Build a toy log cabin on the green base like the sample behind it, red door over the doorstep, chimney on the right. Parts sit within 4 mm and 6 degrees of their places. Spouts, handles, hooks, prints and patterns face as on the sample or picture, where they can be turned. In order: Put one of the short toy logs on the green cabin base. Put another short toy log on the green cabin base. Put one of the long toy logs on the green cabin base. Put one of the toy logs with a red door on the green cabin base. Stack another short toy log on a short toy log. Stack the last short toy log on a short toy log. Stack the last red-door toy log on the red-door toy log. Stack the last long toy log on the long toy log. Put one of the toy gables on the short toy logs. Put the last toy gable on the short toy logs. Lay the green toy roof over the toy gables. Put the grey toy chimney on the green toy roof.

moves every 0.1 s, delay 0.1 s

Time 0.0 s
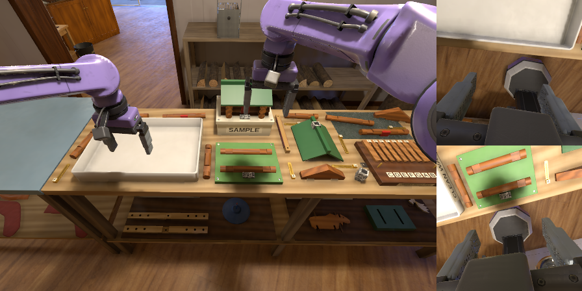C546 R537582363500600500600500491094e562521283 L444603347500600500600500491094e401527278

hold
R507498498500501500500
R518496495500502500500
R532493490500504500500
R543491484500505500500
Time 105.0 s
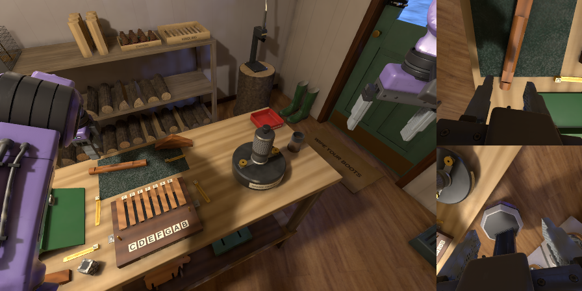C546 R590571333500600500595500469094e593507249 L398631369500600500525500403047e443540308

L500500500
L502501500500500500489
L508507501
L516515502500501500500
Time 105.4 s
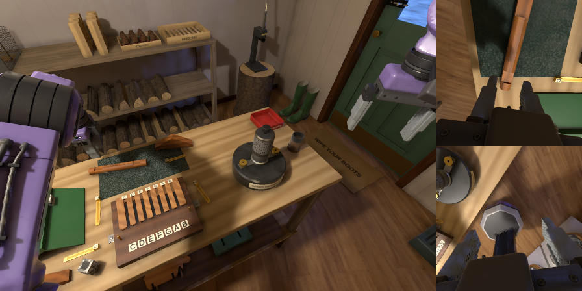C546 R590571333500600500595500469094e593507249 L399632369500600500525500403036e443541308

L524524504500502500500
L526531505500503500500
L520536504
L511538501e504521508
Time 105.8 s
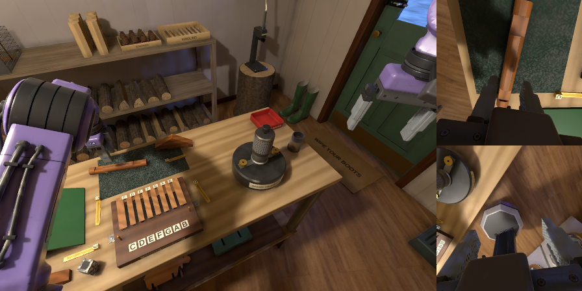C546 R590571333500600500595500469094e593507249 L407642371500600500522500402036e447545310

L504534500e501521508
L501529500e499518506
L500523500e498515505
L500517500
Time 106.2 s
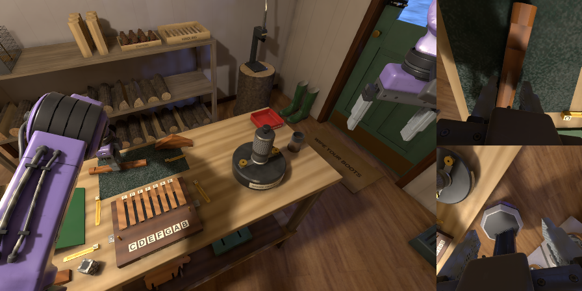C546 R590571333500600500595500469094e593507249 L408653371500600500522500402036e447552312

L500510499
hold
hold
L499500500500500500483
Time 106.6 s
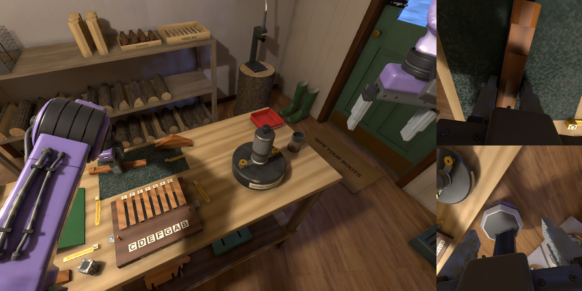C546 R590571333500600500595500469094e593507249 L408656371500600500522500402035e446554313

hold
hold
L500500500
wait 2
L500485500
L499470499
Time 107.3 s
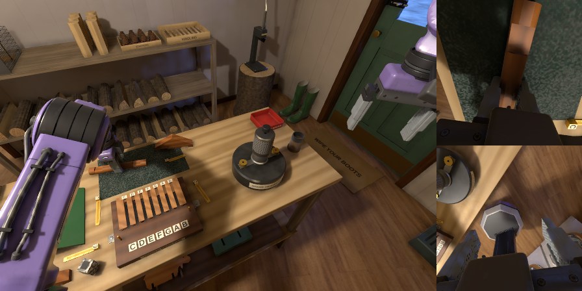C546 R590571333500600500595500469094e593507249 L408656371500600500522500402027e446553313

L496453494
L492447485500499500500e505463485
L483454470e504461482
L475468456500498500500e500464481
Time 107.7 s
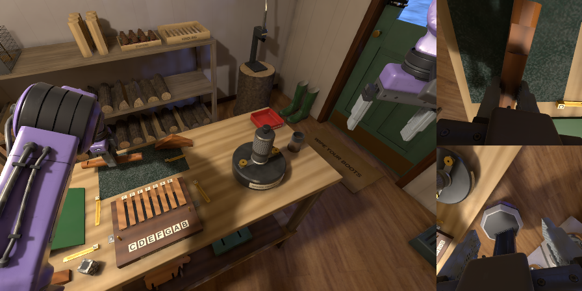C546 R590571333500600500595500469094e593507249 L406640368500600501522501403027e448540307

L468483446499497500500e495468482
L466491442499497500500e491473483
L465496441499497500500e488477485
L465497441499497500500e485480485
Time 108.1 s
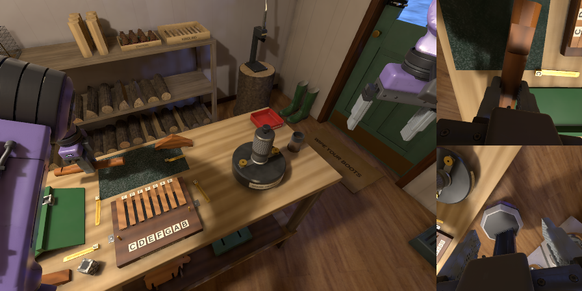C546 R590571333500600500595500469094e593507249 L395633349500600501525501403027e445529301

L466497441499497500500e483482485
L466497441500497500500e480484485
L465498442500497500500e478486485
L463498443499497500500e475489486
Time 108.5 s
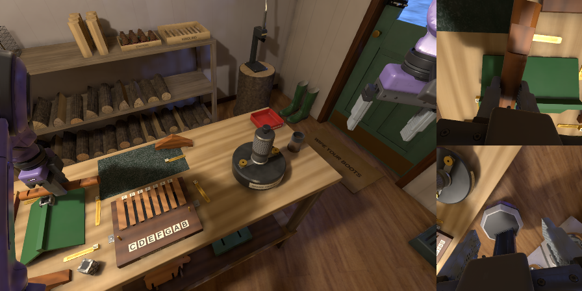C546 R590571333500600500595500469094e593507249 L383632328500600501529501404027e438523295

L460498445499497500500e472493487
L457497448499497500500e469495487
L453497451500497500500e466499487
L450498455500497501500
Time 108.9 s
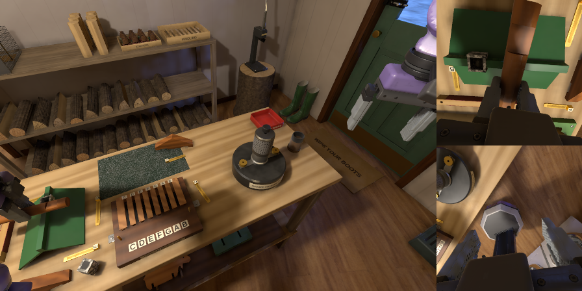C546 R590571333500600500595500469094e593507249 L369631308501600500533500405027e427521290

L447498458500497501500
L446498460499497501500
L445497461499497500500
L445497461500497501500e461514486
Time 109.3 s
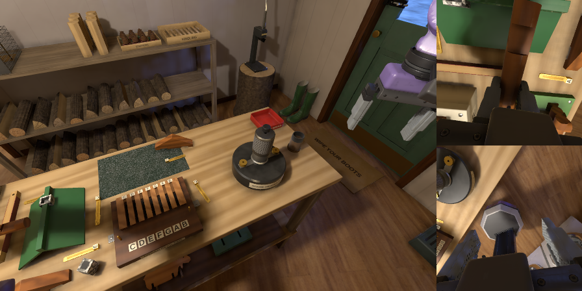C546 R590571333500600500595500469094e593507249 L350631293501600500536500407027e413523285

L445497461500497501500
L445497461500497501500
L445497462500497501500
L446497463500497501500
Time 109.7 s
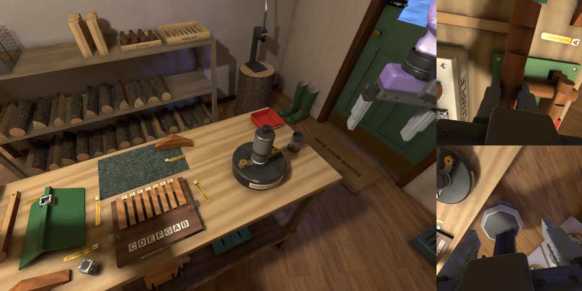C546 R590571333500600500595500469094e593507249 L330630278501600500539500408027e398530278

L455498469500497501500
L466498476
L480499487
hold
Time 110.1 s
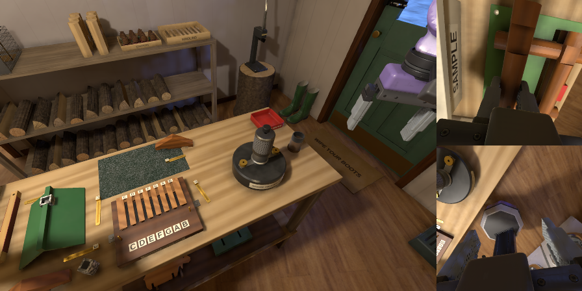C546 R591571333500600500595500469094e594507249 L315629267501600500542500409027e389536271

hold
hold
hold
L500508500e498506504
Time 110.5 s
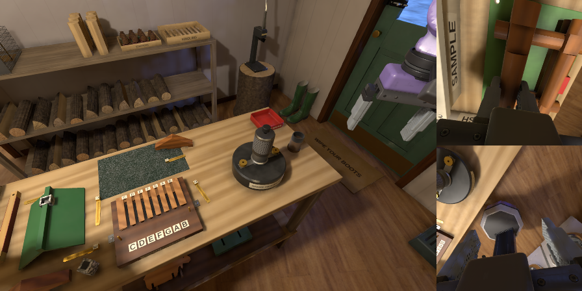C546 R590571333500600500595500469094e593507249 L314629267500600500542500409027e389537271

L500518500
L501524500
L500524501
L500519500
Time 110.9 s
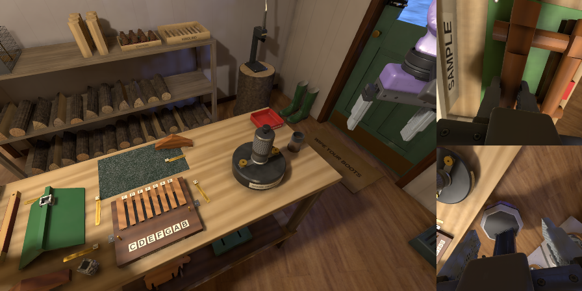C546 R590571333500600500595500469094e593507249 L314635267500600500542500409027e387540271

L500513500
L501509500
L501508501
hold
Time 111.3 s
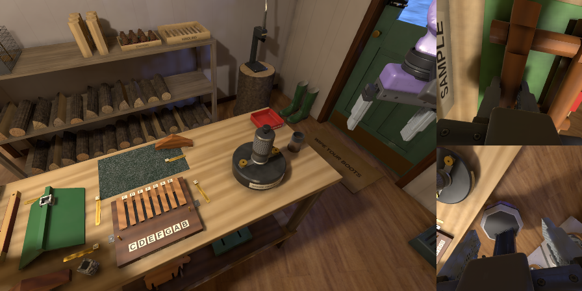C546 R590571333500600500595500469094e593507249 L314641267500600500542500409027e386543271

L500502500
hold
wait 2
L500500500500500500519
hold
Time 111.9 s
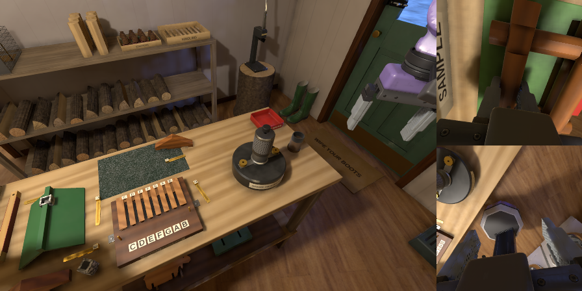C546 R590571333500600500595500469094e593507249 L314642267500600500542500409027e385543271

L500499500
L500496500
L500486500
L501474502
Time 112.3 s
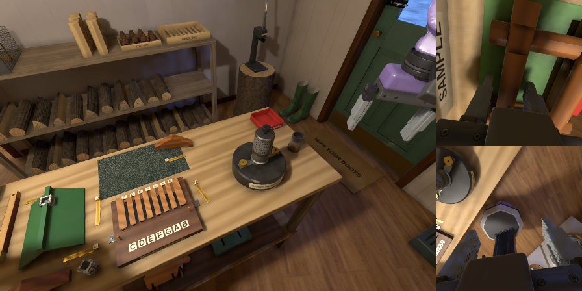C546 R590571333500600500595500469094e593507249 L314640267500600500542500409046e386542271

L506461509500497500500
L511452518500494500500
L517449527500490500500e527474515
L519450532500489500500e530476517
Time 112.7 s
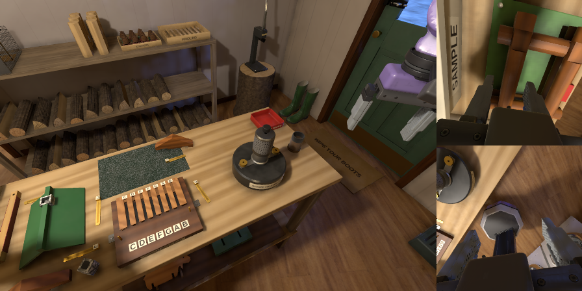C546 R590571333500600500595500469094e593507249 L316627271500600500546501411046e393533274

L521453534500488499500e530479517
L521456534500488499500
L517464529500490499500
L513474522500492499500
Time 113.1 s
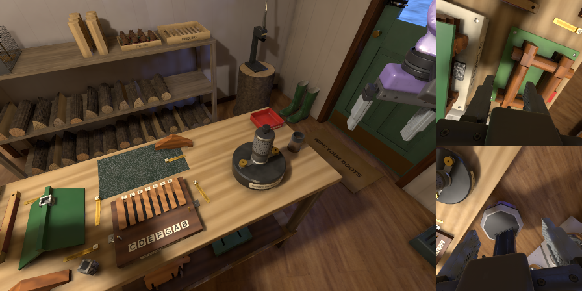C546 R590571333500600500595500469094e593507249 L324608284499600500560501420046e403526279

L508486513
L503494506
hold
L500500500500500500500
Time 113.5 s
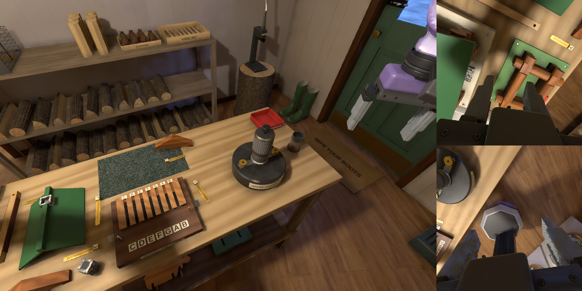C546 R590571333500600500595500469094e593507249 L326605288500600500563500422046e405525280

hold
hold
hold
B500500494
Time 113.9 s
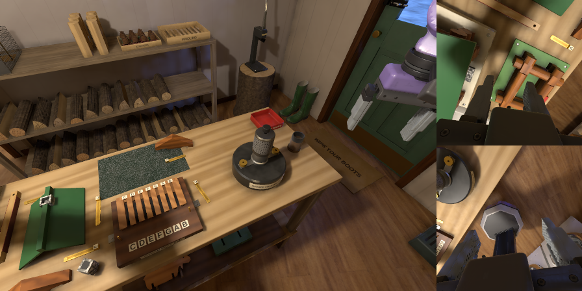C546 R590571333500600500595500469094e593507249 L326605288500600500563500422046e406525280

B500500484
B499500471
R502500500 L501499501 B499500460
R503500499 B499500450
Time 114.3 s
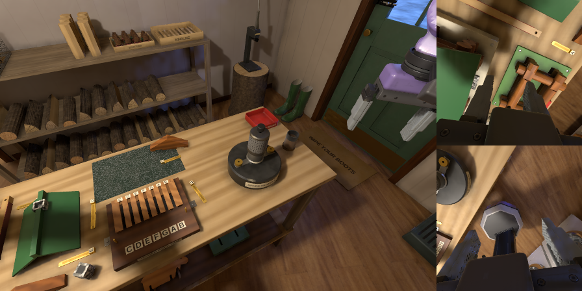C546 R591571333500600500595500469094e594507248 L326605288500600500563500422046e407525282

L502499501 B499500441
B499500433
R501500499 L501500501 B499500427
Re504502499 B498500423
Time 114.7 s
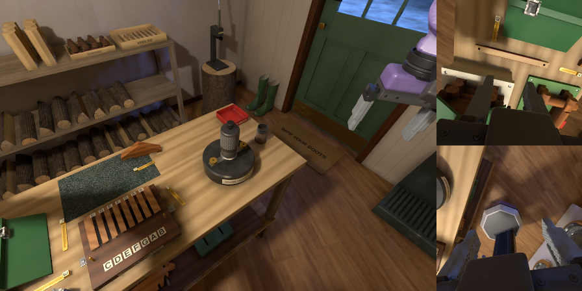C546 R591571333500600500595500469094e594507246 L326605288500600500563500422046e408525283

B498500421
B498500420
L500499500 B499500420
B499500423
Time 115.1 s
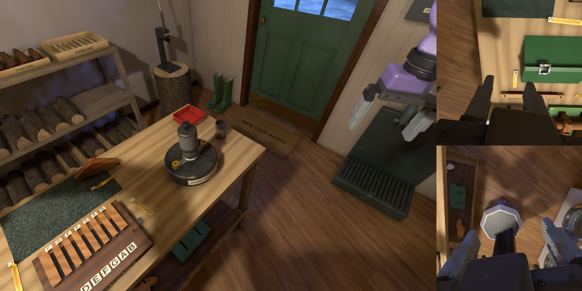C546 R591571332500600500595500469094e595507246 L326605288500600500563500422046e407525283

B499500428
L500500499 B498500434
B499500441
B499500451
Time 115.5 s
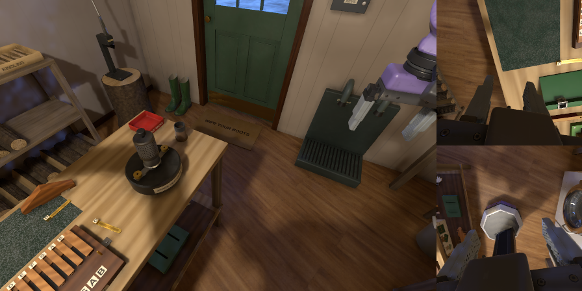C547 R591571332500600500595500469094e595507247 L326605288500600500563500422046e407525282

R499500500 L499500499 B499500462
B499500473
L498501498 B500500484
R498499501
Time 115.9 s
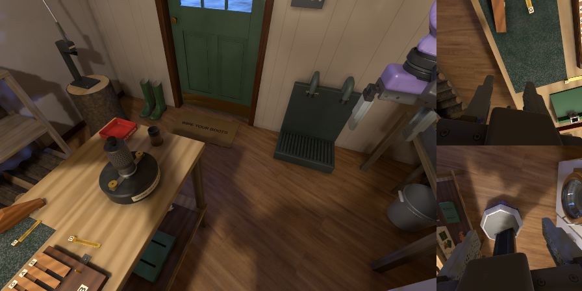C546 R591571333500600500595500469094e594507249 L326605288500600500563500422046e406525281

L499500498
hold
hold
hold
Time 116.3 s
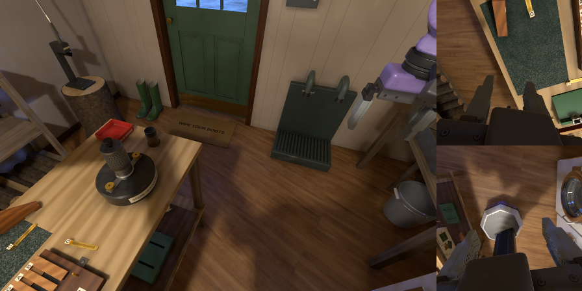C546 R591570333500600500595500469094e594507249 L326605287500600500563500422046e406525280

hold
L504507507500497500500
L508515514500494500500
L514525524500491500500
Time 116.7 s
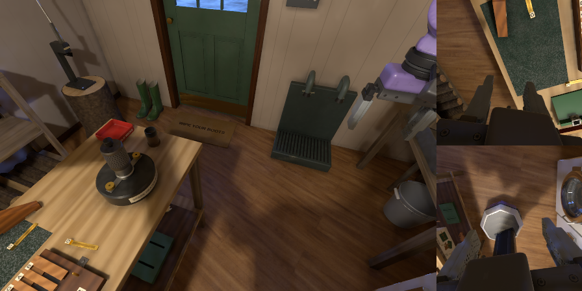C546 R590570333500600500595500469094e594507250 L327607290500600500566500425046e406525281

L519531530500488500500
L521535534500487500500
L521534533500487500500e510515523
L517528527500489500500
